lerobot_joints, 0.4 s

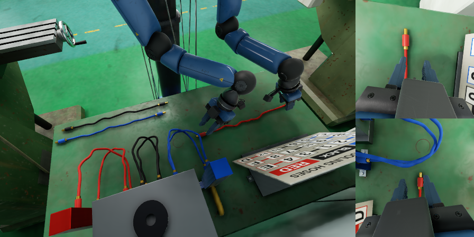R joints -42 24 69 -28 -107 113, 479 11 94, 12 -49 -86, -97 -24 0, 36. L joints 16 2 96 -21 -82 68, 465 410 61, 14 40 -90, 99 -12 10, 36. Torso joints 806. Base. Camera 723 -162 667, -48 12 -87, 29 96 -4
{"right_j1.pos": -42.0, "right_j2.pos": 24.2, "right_j3.pos": 69.5, "right_j4.pos": -27.5, "right_j5.pos": -107.0, "right_j6.pos": 113.3, "right_grip.pos": 39, "left_j1.pos": 16.4, "left_j2.pos": 1.8, "left_j3.pos": 95.5, "left_j4.pos": -20.5, "left_j5.pos": -82.4, "left_j6.pos": 67.9, "left_grip.pos": 39, "t1.pos": 806.2, "forward.pos": 0.0, "left.pos": 0.0, "turn_left.pos": 0.0}

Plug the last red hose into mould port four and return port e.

{"right_j1.pos": -42.3, "right_j2.pos": 27.8, "right_j3.pos": 57.7, "right_j4.pos": -24.1, "right_j5.pos": -104.2, "right_j6.pos": 126.2, "right_grip.pos": 39, "left_j1.pos": 19.8, "left_j2.pos": 5.9, "left_j3.pos": 89.0, "left_j4.pos": -28.5, "left_j5.pos": -85.2, "left_j6.pos": 71.8, "left_grip.pos": 39, "t1.pos": 806.2, "forward.pos": 0.1, "left.pos": 0.0, "turn_left.pos": 0.0}
